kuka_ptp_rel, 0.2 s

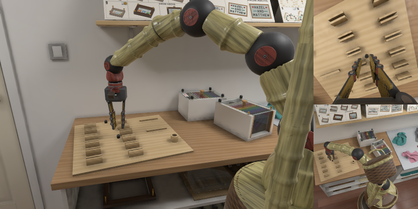R joints -26 31 23 65 0 60 55, 667 308 82, 0 -1 -100, 49 87 -1, 27. Torso joints 114. Base. Camera -204 584 487, 83 -46 -32, -48 -87 0

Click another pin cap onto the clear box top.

PTP_REL {A1 -0.28, A2 0.56, A3 0.16, A4 -0.25, A5 0.03, A6 -0.49, A7 0.26}
